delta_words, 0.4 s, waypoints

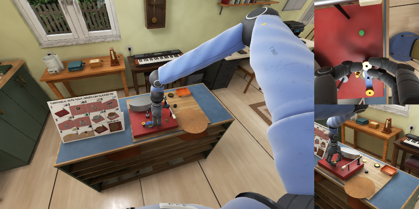R -10 729 538, -4 100 1, 11 1 -99, 11, tips 0 -21 158, 15 14 160, -15 12 160. Base. Head -7 46. Camera 1678, 0 72 69, 100 0 0

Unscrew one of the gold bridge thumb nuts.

R right 2 down 1 away 1 tipaway 2 ccw 47 close 11t500511494i500488494m500490494 B500500500
